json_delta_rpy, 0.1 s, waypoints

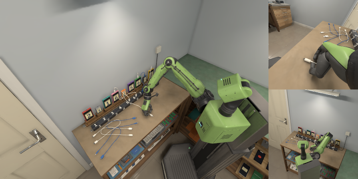R 401 -293 6, -32 21 -92, 71 70 -9, 6, tips 17 32 107, 18 62 108, 6 43 74, -10 40 66. Base. Camera 572 401 1041, -4 -70 -72, -100 9 -3

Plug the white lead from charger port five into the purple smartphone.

{"arm": {"position": {"x": 0.2, "y": 2.0, "z": -8.0}, "rotation": {"roll": -1.0, "pitch": -1.1, "yaw": 0.1}, "thumb": {"thumb_x": -0.1, "thumb_y": 0.4, "thumb_z": 0.3}, "index": {"index_x": -0.3, "index_y": 0.0, "index_z": 0.0}, "middle": {"middle_x": -0.2, "middle_y": 0.4, "middle_z": -0.5}, "ring": {"ring_x": 0.0, "ring_y": 0.0, "ring_z": 0.1}}, "base": {"forward": -0.1, "left": 0.0, "turn_left": 0.1}}
